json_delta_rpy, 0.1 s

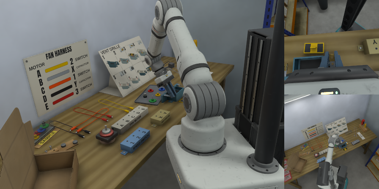R 37 -501 57, -40 35 -84, 66 75 0, 16. Base. Camera 336 719 650, -10 -90 -42, -99 14 -6

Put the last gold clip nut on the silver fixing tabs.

{"arm": {"position": {"x": 1.7, "y": -0.9, "z": -0.6}, "grip": 0.00}}
